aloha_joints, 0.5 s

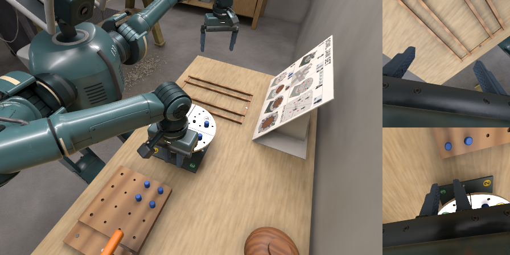R joints 126 35 -113 101 -62 84 -31, 441 -148 128, 0 0 -100, -100 0 0, 25. L joints 149 65 -125 105 -63 104 158, 380 349 204, 0 1 -100, -84 -54 -1, 106. Torso joints 256. Base. Camera 592 -429 617, -24 62 -75, 91 40 5
[2.601, 1.131, -2.178, 1.831, -1.108, 1.813, 2.763, 0.97, 2.191, 0.616, -1.978, 1.767, -1.090, 1.465, -0.549, 0.23, 0.256, 0.000, 0.000, 0.000]

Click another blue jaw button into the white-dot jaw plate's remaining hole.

[2.601, 1.131, -2.179, 1.831, -1.108, 1.813, 2.763, 0.97, 2.160, 0.911, -2.098, 1.927, -1.260, 1.415, -0.673, 0.23, 0.256, 0.000, 0.000, 0.000]
